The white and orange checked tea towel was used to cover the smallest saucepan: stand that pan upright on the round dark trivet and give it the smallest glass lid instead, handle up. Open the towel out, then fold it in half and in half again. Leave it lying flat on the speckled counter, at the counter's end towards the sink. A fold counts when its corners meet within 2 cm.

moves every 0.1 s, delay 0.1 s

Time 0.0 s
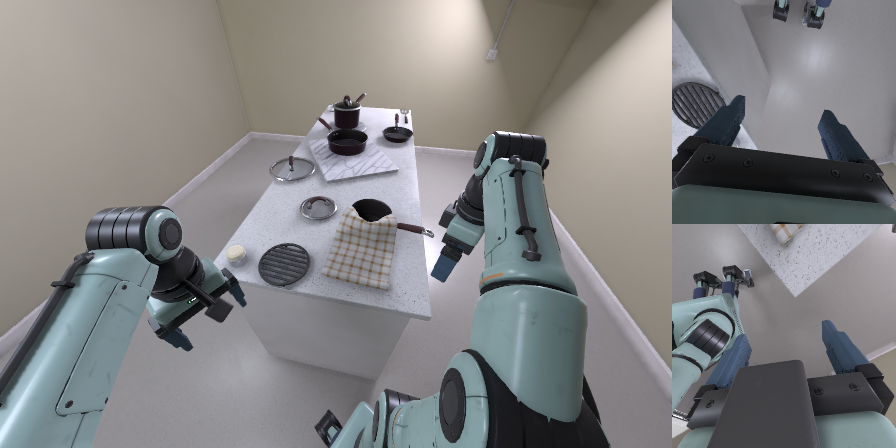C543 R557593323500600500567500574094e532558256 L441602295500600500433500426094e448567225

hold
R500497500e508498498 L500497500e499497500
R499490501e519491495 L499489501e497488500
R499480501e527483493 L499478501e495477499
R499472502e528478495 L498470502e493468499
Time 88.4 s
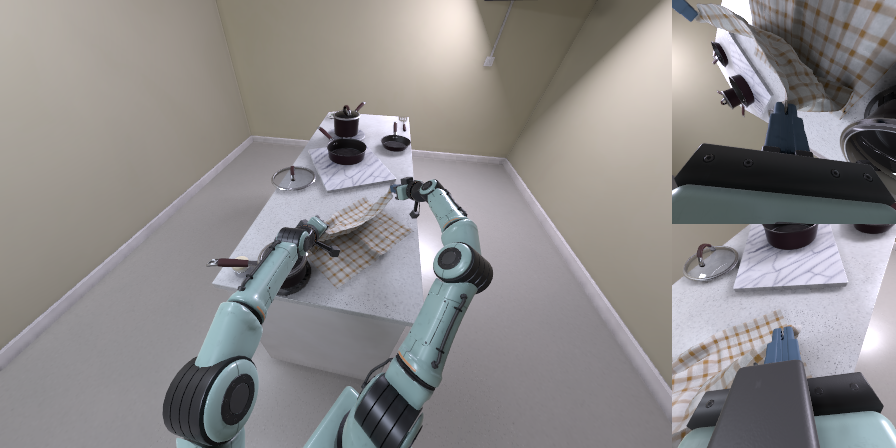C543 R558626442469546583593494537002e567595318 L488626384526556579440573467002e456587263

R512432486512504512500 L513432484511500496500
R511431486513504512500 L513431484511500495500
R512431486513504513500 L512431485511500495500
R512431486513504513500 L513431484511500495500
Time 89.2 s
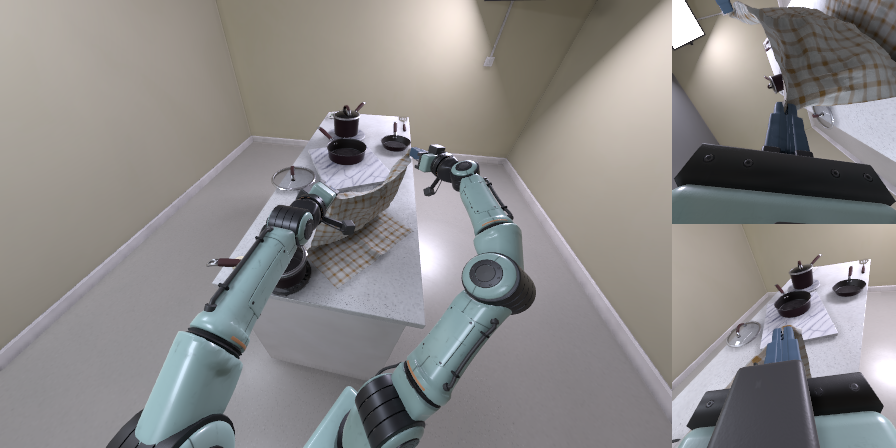C543 R566579433470511595595511529002e570585304 L496580373530530590450586488002e459573248

R513432485514506513500 L514432483515500494500
R513432484516507513500 L514433483517500493500
R513434484517508514500 L515434482518500492500
R515437484517508514500 L515437483519501492500
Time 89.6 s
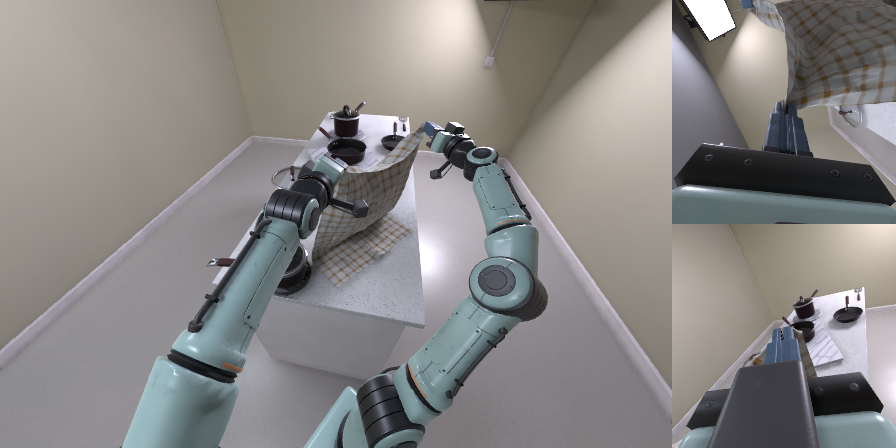C543 R569559428475494597595519526002e570583300 L500559368531515594455589501002e461570244

R515441484517509514500 L515440483520501491500
R514444484518510513500 L514444484520501491500
R513446485518511513500 L514447484521501490500
R513448485518511512500 L514448484521501490500
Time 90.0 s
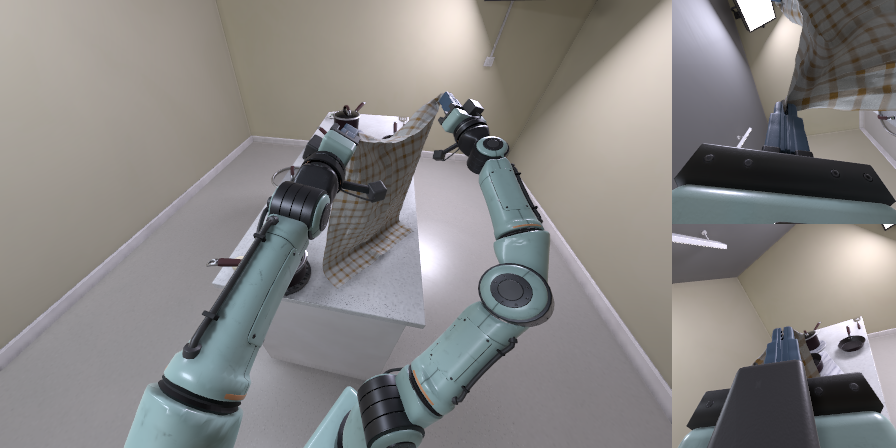C543 R574536422490468594593531520002e574585298 L506536362532487594465591524002e465567239

R514449485518511512500 L513450484522501490500
R514450484518510512500 L513450484522501490500
R514450484518510513500 L513450484522501490500
R515451484517510513500 L515451484521502491500e523506508
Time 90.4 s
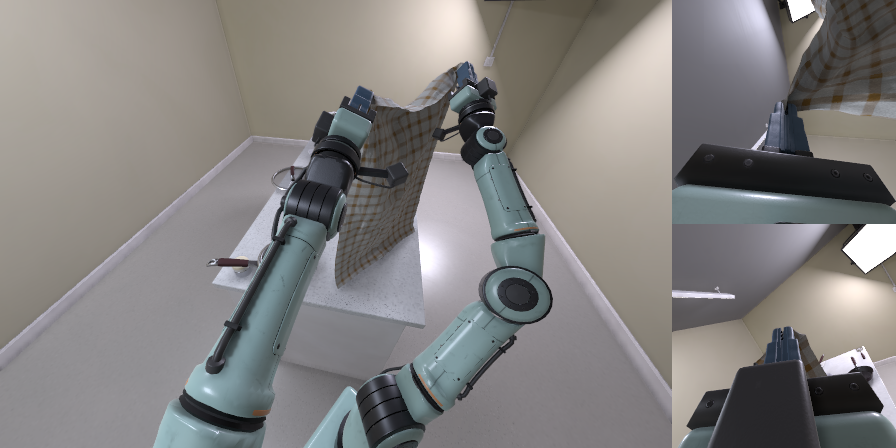C543 R579518416507449586590540516002e575590304 L510519356531460587476585547002e472567238

R517453482516510512500 L516452481519502491500e523508509
R520457477514508510500 L520458477514504493500
R525468470 L526468470506506496500
R532479463504501503500e512493479 L532479463497508500500
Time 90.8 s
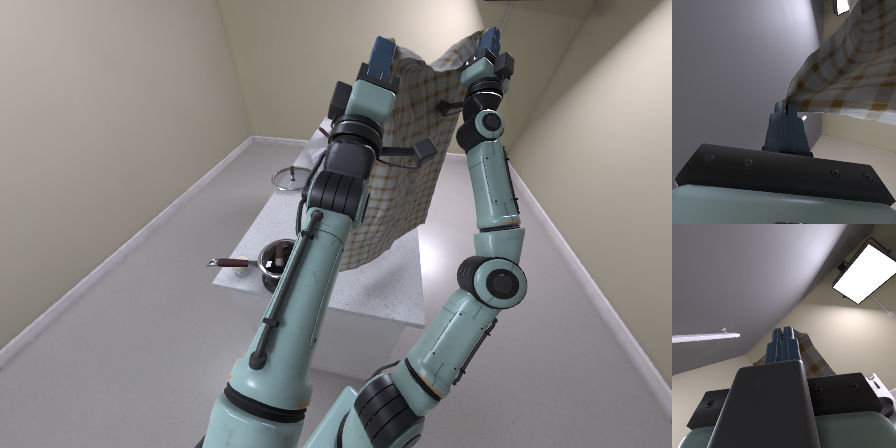C543 R585503409523437574586549515002e570591310 L516503349528441576486576564002e478569239

R537490458499497499500e523490460 L536489458489510503500
R535499460495494496500e523488450 L534499459484510505500
R526510469491492493500 L526512470481509507500
R517521480489490492500 L518522480480506509500
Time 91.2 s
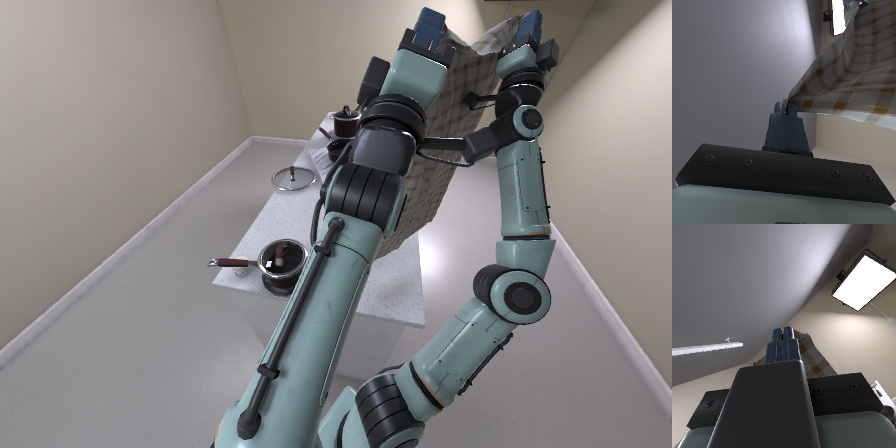C543 R597500396520438576586548517002e577587295 L527500336538452579490583556002e477564229

R508531492486489491500 L508531492479503510500
R499539502485489490500 L498538502480501511500
R491543511484489489500 L490543511481499511500
R484544518485490490500 L483544519483497511500
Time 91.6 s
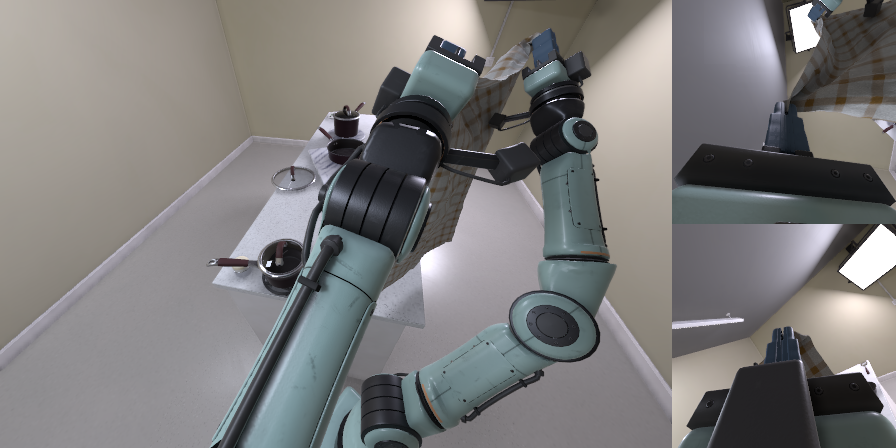C543 R599508393506447585588542520002e577582285 L531508333545473585483591538002e474562226

R478542526486491491500 L478541525487496509500
R473539531488492491500 L474538531490495508500
R471537534489493492500 L471537534492495507500
R470536534490493492500 L469536535493495507500
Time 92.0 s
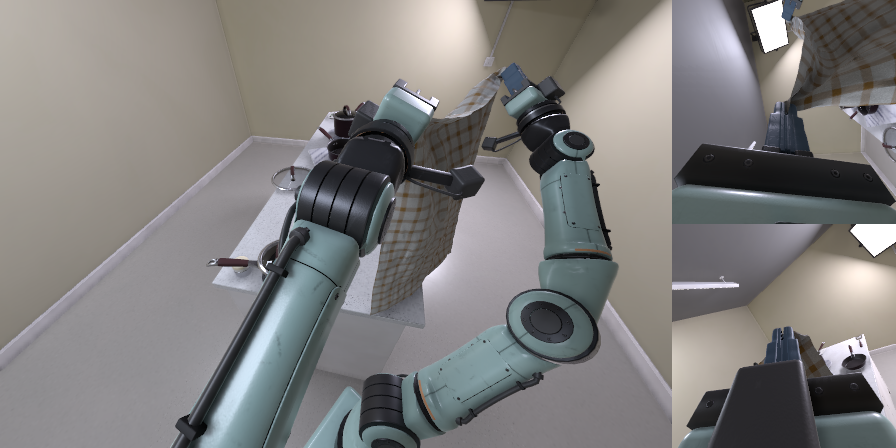C543 R593522401491462592590536524002e575580285 L524523340544493590472593521002e470563228

R470534534491494493500 L469534535495494506500
R468532535492496494500 L468531535497494505500
R467528537494498495500 L468528537500493504500
R465525539496500496500 L466525539503493503500
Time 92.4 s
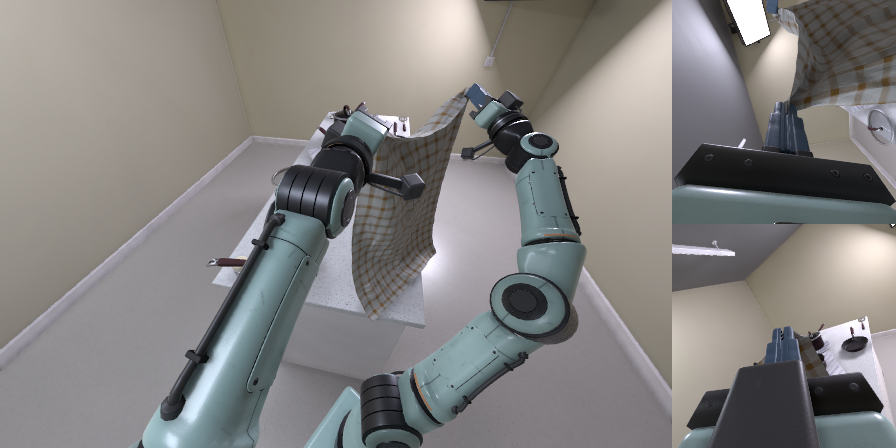C543 R581536414481475595591531527002e572581294 L512536354537502593463592513002e467566236

R464522540498501497500 L465522540505493502500
R464520540499502497500 L465520540507493502500
R466519539499502497500 L466519539507493502500
R468517535499502498500 L469517535507493502500
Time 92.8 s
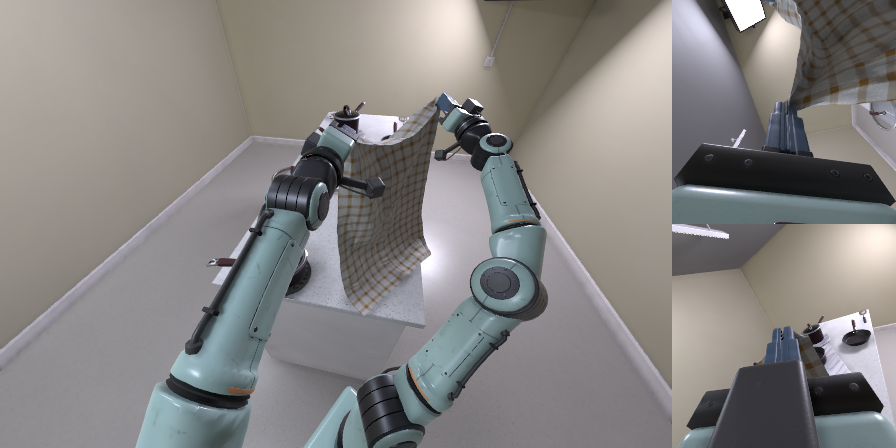C543 R569543428481478596593528525002e568584304 L501543367529498596459590515002e465570244

R475513527499502498500 L475514528505494501500
R483509518 L483509518504496500500
R492504509 L491504509
hold
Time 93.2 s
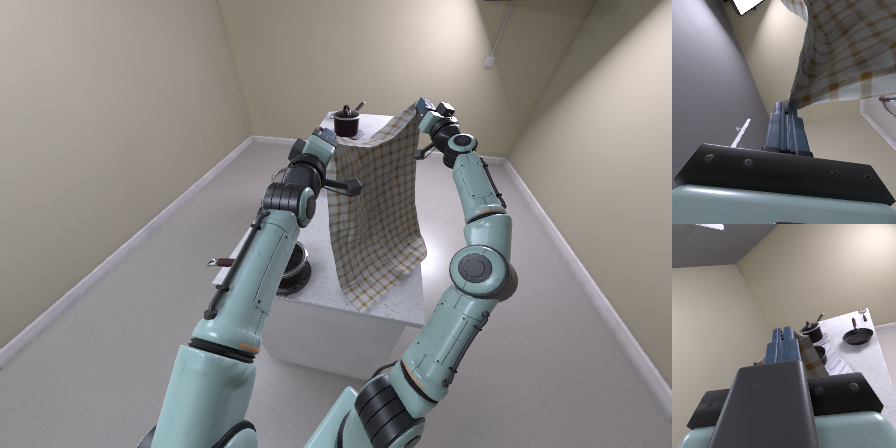C543 R561548437482479596594526523002e564585310 L493548377523492597457589517002e464574249

hold
hold
hold
hold
